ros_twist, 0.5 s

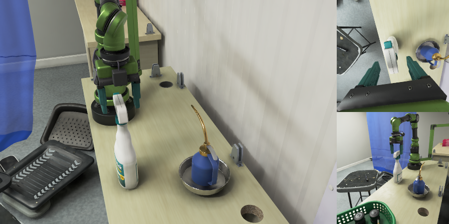R 246 -274 1014, 0 0 -100, 70 71 0, 73. Camera 685 -842 1454, -39 74 -55, 89 46 -1

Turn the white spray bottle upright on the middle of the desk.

twist: {linear: {x: 0.000, y: 0.001, z: 0.147}, angular: {x: 0.00, y: 0.00, z: 0.00}}
gripper: {position: 0.094}
